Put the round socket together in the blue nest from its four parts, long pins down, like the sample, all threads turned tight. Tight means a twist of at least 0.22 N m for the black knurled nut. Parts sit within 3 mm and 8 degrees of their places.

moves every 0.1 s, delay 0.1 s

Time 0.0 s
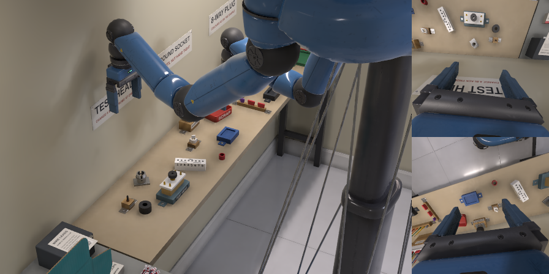C534 R518781728500600500444500417094e575738674 L438749672500600500444500417094e489714615

hold
L507505496
L517514491
L527522486
L534527482
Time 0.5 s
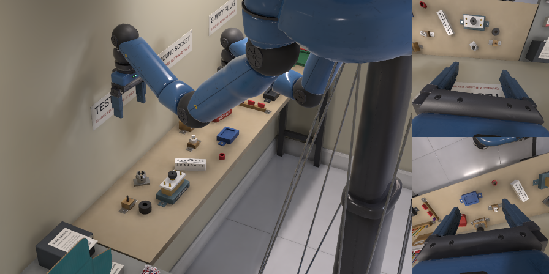C534 R518781729500600500444500417094e575738674 L445755668500600500444500417094e495720611

L537530480
L536530481
L530524484
L521517489
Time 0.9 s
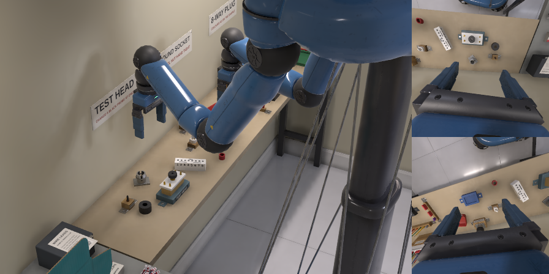C534 R518781728500600500444500417094e575738674 L460767660500600500444500417094e507731600

L512510494
hold
hold
hold
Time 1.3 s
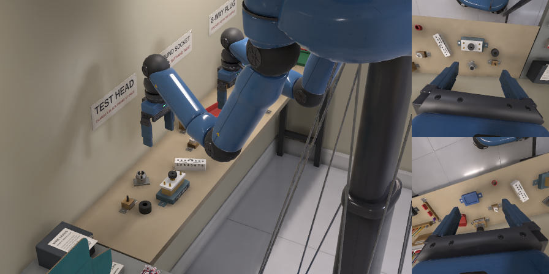C534 R518781729500600500444500417094e575738674 L463769659500600500444500417094e510733598

B501497500
B505488500
B511475500
B516463500
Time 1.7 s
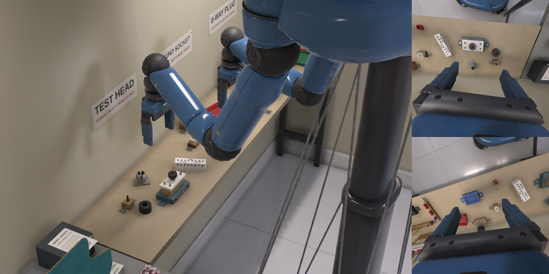C534 R519780732500600501444501417094e576738680 L464769663500600501444501417094e510733603

B519454499
B522448499
B524444499
B525443499
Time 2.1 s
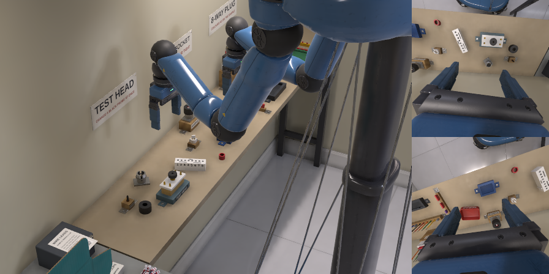C534 R524781759500600500444500417094e580738704 L469769689500600500444500417094e515733627

B523446499
B521451500
B518457500
B515465500
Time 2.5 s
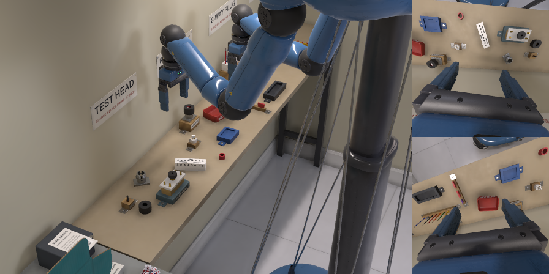C534 R529781782500600500444500417094e585738728 L473769713500600500444500417094e520733652

L500500498 B510476499
R500498497 B505488499
hold
hold
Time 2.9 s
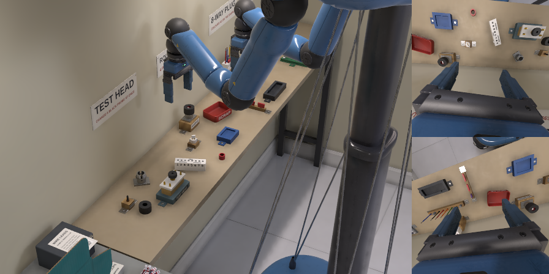C534 R531781791500600499444499417094e587738735 L475770721500600499444499417094e521733659

hold
hold
hold
hold
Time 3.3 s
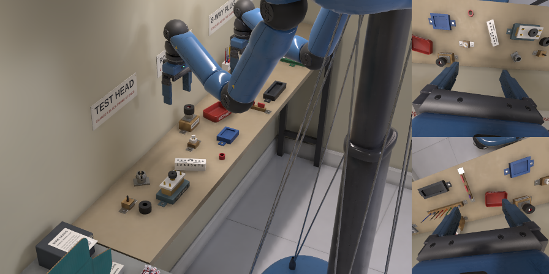C534 R530780788500600500444500417094e586738734 L474769719500600500444500417094e521733658

hold
hold
hold
R501498499 L498499496500500500460
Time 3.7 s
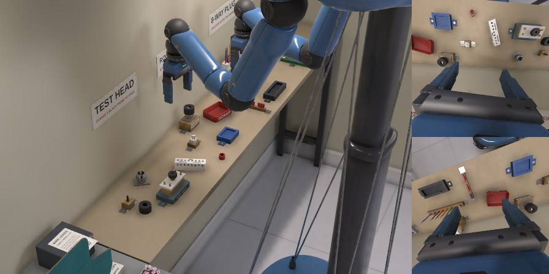C534 R531781789500600500444500417094e587738735 L475770720500600500444500417094e521733659

R505496507 L492499487500500500460
R511494516 L484500478500500500460
R515496523 L480503472
R517500526 L477505469500500500460
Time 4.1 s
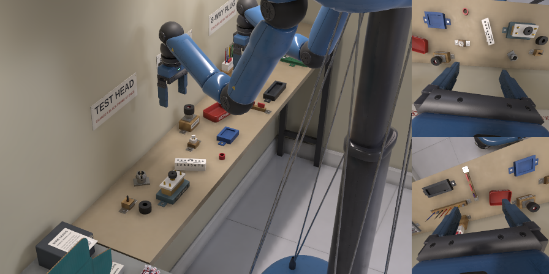C534 R535779795500600500444500417094e587737737 L469770711500600500444500417077e520734655

R514503520 L474504463500500500471
R509505512 L472501459
R504503505501500500500 L472499460
L474501464
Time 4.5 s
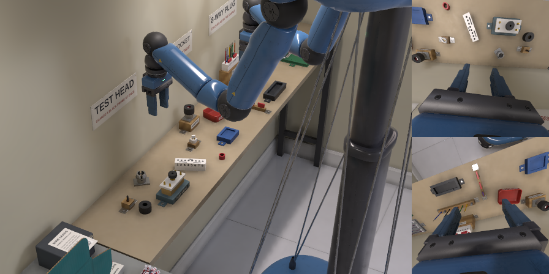C534 R539781802500600500444500417094e587737740 L458771697501600500444501417048e518735649

L479510470
L483521476
L486534480500501501500
L488544482
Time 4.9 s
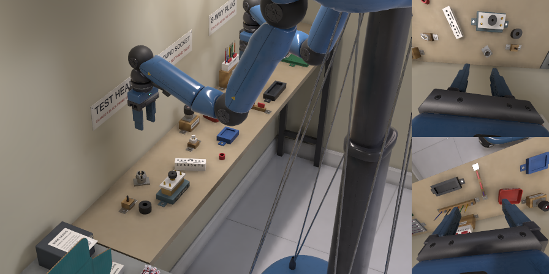C534 R539781802500600500444500417094e587737740 L449777684501600500444501417048e516735645

R500500500 L490550486
L493551490
L496551494
L498548497
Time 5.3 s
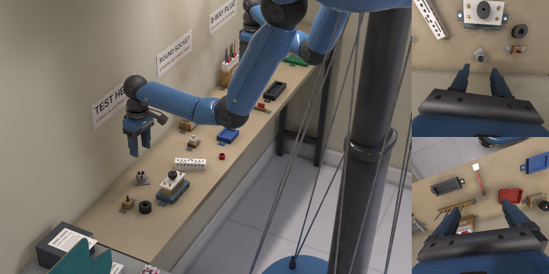C534 R539781802500600500444500417094e587737740 L445802678500600500443501418048e516736642

L499537499
L499524500
L500512500
hold
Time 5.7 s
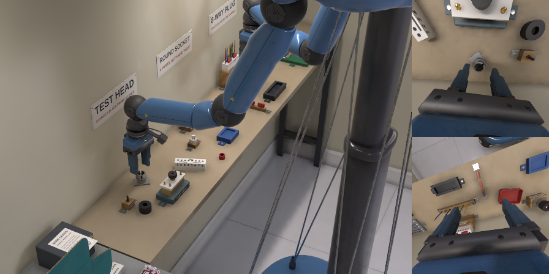C534 R539781802500600500444500417094e587737740 L445814678500600500443500418048e514735643

hold
hold
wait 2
L500500501
hold
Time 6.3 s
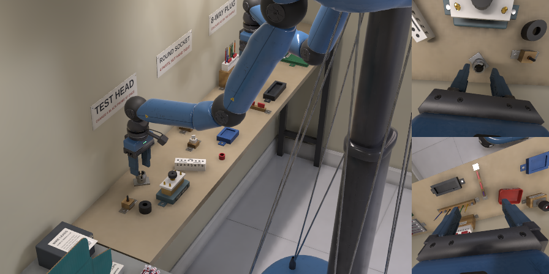C534 R539781802500600500444500417094e587737740 L445814678500600501443500418048e514735643

L500499501
hold
hold
hold
L500507500
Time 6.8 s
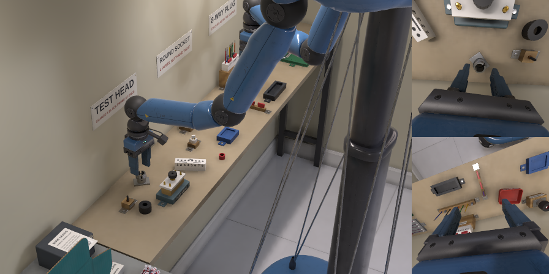C534 R539781802500600500444500417094e587737740 L445814678500600501443500418048e514735643

L500514501
L500515501
L500511501499501500460
L500506500499501500460
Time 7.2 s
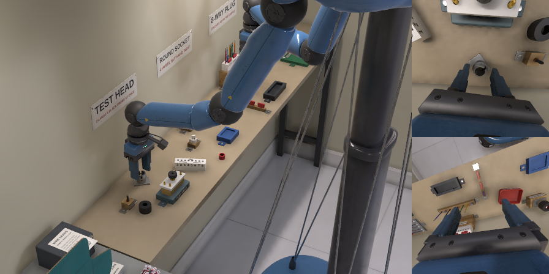C534 R539781802500600500444500417094e587737740 L445820679500600500443500418048e512734644

L500501500500500500460
L500500500500499500460
L501500500500500500469
hold
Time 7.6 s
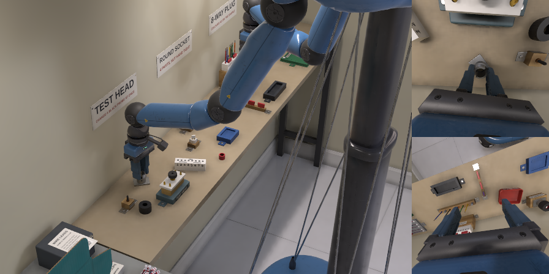C534 R539781802500600500444500417094e587737740 L445821679500600500443500418029e511734644

hold
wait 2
L504487503500497500500
L511474509500493500500
L522473520501490501500
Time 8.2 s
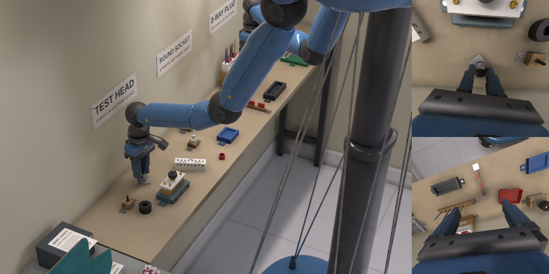C534 R539781802500600500444500417094e587737740 L446817680500600500445500416029e515735644

L532478529501488501500
L538484533501488500500
L539489535501487500500
L539494536501487500500
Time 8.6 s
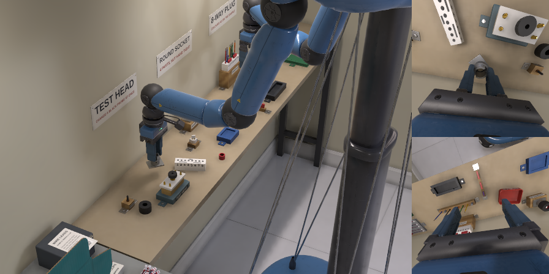C534 R539781802500600500444500417094e587737740 L461808692499600501461500408029e525738644

L539496536502487500500
L540497535502487500500
L540498535502488500500
L540499536502488500500
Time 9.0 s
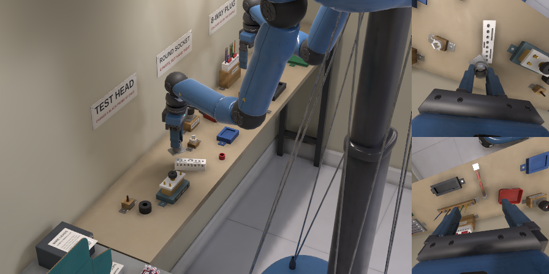C534 R539781802500600500444500417094e587737740 L476807706498600502478501402029e529739645

L540500536503487500500
L539500536503487500500
L539501536503487500500
L539503536503487500500
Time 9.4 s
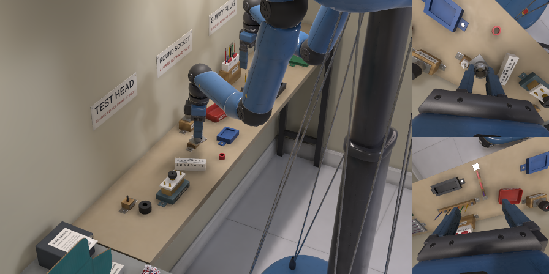C534 R539781802500600500444500417094e587737740 L495807724496600505499505400029e533738651

L539504535503487500500
L538506535503488499500
L535508532503489499500
L525511523503491500500
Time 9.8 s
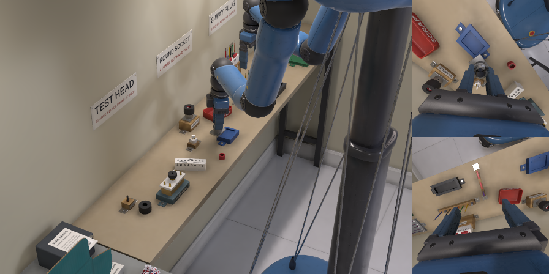C534 R539781802500600500444500417094e587737740 L512810740495600508518509402029e536735661

L514512514503494500500
L506507506503497500500
hold
hold
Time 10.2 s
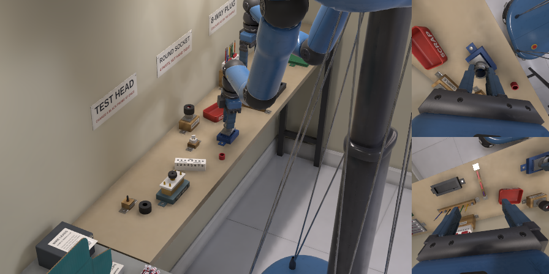C534 R539781802500600500444500417094e587737740 L518814745494599511526512404029e537734663

hold
hold
L499502501
L499504501
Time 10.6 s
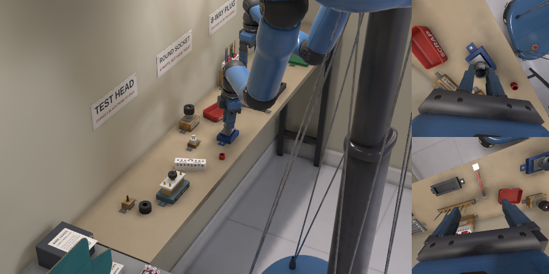C534 R539781802500600500444500417094e587737740 L518814745494599511526513404029e537734663

L500504499
L501503496
L500502497497500498500
L499503500494500497500
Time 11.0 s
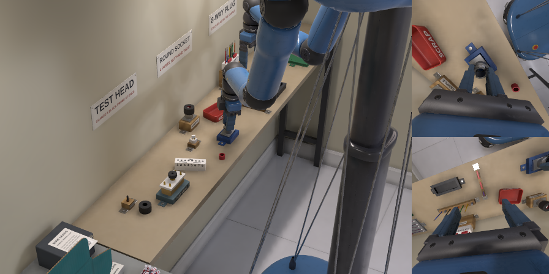C534 R539781802500600500444500417094e587737740 L518816745495599511526512404029e537734664

L499504501493500497500
L499504501494500497500
L499503501495500497500
L499502501497500499500
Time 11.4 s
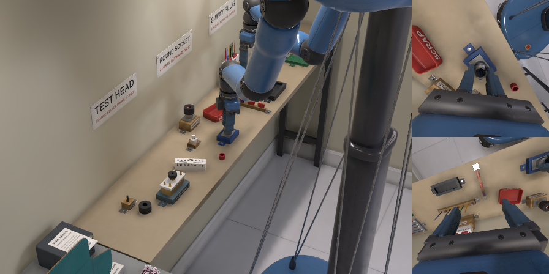C534 R539781802500600500444500417094e587737740 L517817746500600502526502404029e534729673

hold
hold
L500500500
hold
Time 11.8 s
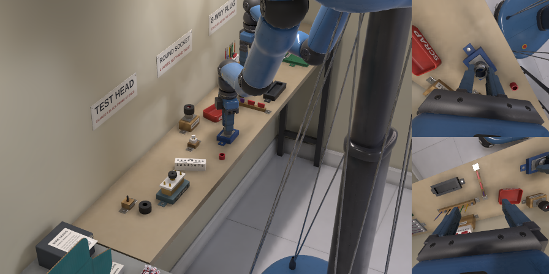C534 R539781802500600500444500417094e587737740 L517817746500600500526500404029e534728674

hold
hold
L500499500
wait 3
L500499500500500500515
L500500500
hold
hold
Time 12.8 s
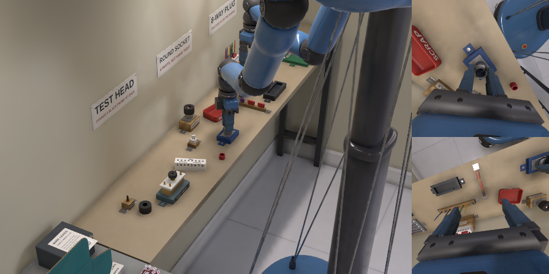C534 R539781802500600500444500417094e587737740 L517817746500600500526500404029e534728674

hold
hold
hold
L499494499
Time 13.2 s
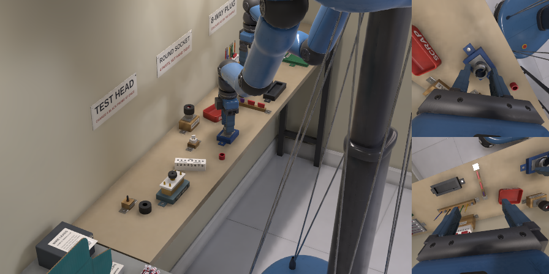C534 R539781802500600500444500417094e587737740 L517817746500600500526500404044e534728674

L497485498500501500476
L487482494500502500500
L472485487500503500500
L461491483500504500500
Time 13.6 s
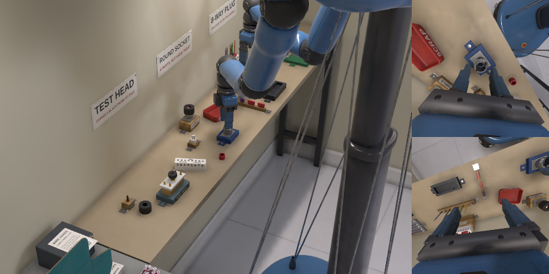C534 R539781802500600500444500417094e587737740 L513811744500600500524500403044e533731669

L457497481499505500500
L457500481499505501500
L460502483500505501500
L468505486500504500500
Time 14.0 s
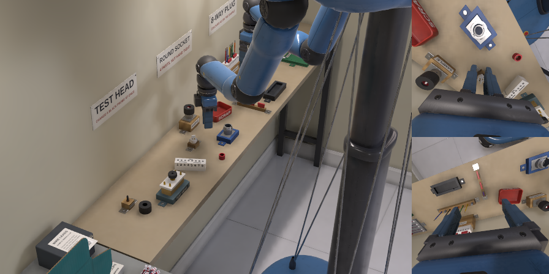C534 R539781802500600500444500417094e587737740 L497810737500600500518500402020e528731666

L479507491500503500500
L490506495
hold
hold
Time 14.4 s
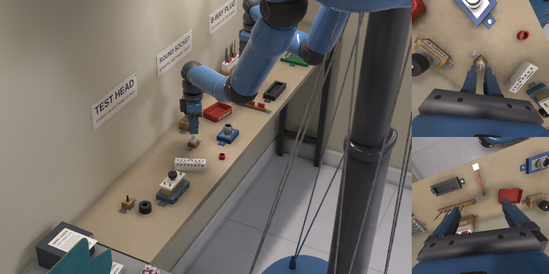C534 R539781802500600500444500417094e587737740 L487813732500600500513500401020e524731665

L500500500
hold
L500501500
L500506500
L500512501
